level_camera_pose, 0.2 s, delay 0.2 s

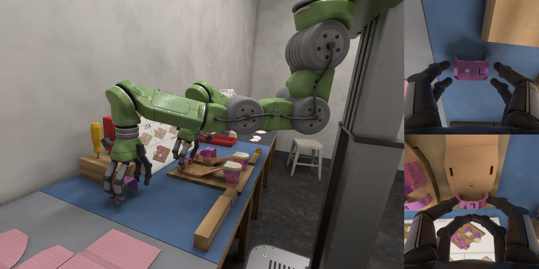R -60 293 720, -21 97 9, -42 0 -91, 49, tips 18 -31 145, 18 35 146, -18 5 140, -18 -5 140. L -193 305 528, 0 100 0, 40 0 92, 80, tips 18 48 146, 18 -48 147, -18 -47 146, -18 48 147. Base. Camera 347, 1 26 97, 100 -4 0
R485573430479597509458500409049t500500500i500500500m500500500r500500500 L452576382500600500540500592080t500500500i500500500m500500500r500500500 B500500500

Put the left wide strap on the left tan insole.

R485576430479597509458500409035t501536486i501449476m500475483r500525484 Lm500501500
